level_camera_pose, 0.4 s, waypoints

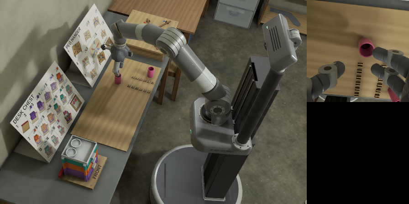R -53 1464 1426, 0 100 -1, 24 1 97, 44, tips 0 -34 176, 30 32 178, 0 33 178, -30 125 157. Base. Camera 1608, 7 77 63, 100 -9 0
R487866607500600499524501597044t500500500i500500500m500500500r500500500 B500500500

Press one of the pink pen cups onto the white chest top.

R488873611500600500525500597044m500500499r500499501
